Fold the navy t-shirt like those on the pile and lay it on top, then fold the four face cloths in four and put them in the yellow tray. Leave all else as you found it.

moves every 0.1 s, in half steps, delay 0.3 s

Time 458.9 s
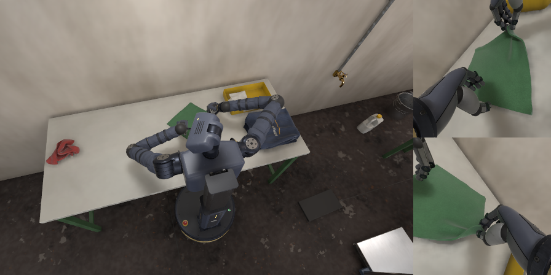C560 R521822488495600505429493570001t516541623i520557625m505557625r487552622l472555609e611741453 L475824453500600502501502400044t515482624i521424625m504424625r487423622l472421609e402795395

R515518499502482505500e518518487 L497500514500472500500
R515518499502480505500e515514489 L496500516502472501500t500501500i500499500m500499500r500499500
R513518499502478505500e512506492 L494502515502470501500t500501500i500499500
R513518499502478505500e503500497 L495502513502472501500t500502500i500499500m500499500r500498500l500499500
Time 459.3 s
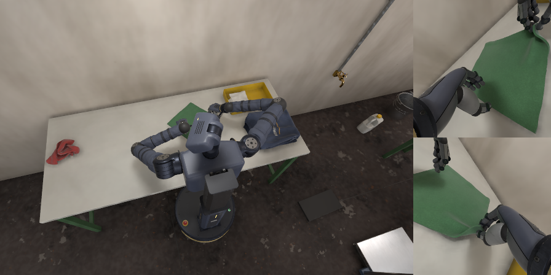C560 R523826488492600506420490559001t516541623i520557625m505557625r487552622l472555609e615744451 L474824457499600502524503403045t515483624i521423625m504423625r487423622l472420609e407797399

R511516498502480505500e501494498 L496502509500476500500m500499500
R509512499502480505500e497486501 L496502509500478500500
R508510501502482505500 L496500509500480500500i500499500m500499500l501499500
R509512504502484505500 L496502509501480503500
